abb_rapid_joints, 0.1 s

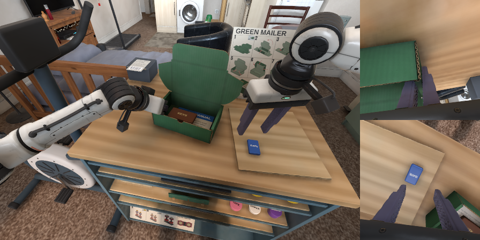R joints 97 43 -88 105 89 -90 51, 486 -173 90, 17 3 -98, -19 98 0, 61. L joints 57 36 -59 102 38 -66 38, 629 115 31, 68 -25 -69, 34 94 0, 9. Torso joints 276. Base. Head 5 44. Camera 151 7 429, 72 6 -69, 9 -100 0
T_ROB_R: MoveAbsJ [97.4,43.0,-87.7,105.5,89.2,-89.5,51.5], vmax, fine, tool0;
T_ROB_R: g_MoveTo 61.1;
T_ROB_L: MoveAbsJ [56.7,36.0,-59.0,101.8,38.4,-66.3,38.1], vmax, fine, tool0;
T_ROB_L: g_MoveTo 9.2;
Set_torso [276.3];
Set_base [0.0,0.0,0.0];
Set_head [5.1,43.9];

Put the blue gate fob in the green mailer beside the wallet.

T_ROB_R: MoveAbsJ [97.1,44.7,-88.1,107.1,88.3,-90.8,62.2], vmax, fine, tool0;
T_ROB_L: MoveAbsJ [56.6,35.9,-59.1,101.5,38.3,-66.3,38.1], vmax, fine, tool0;
T_ROB_L: g_MoveTo 7.8;
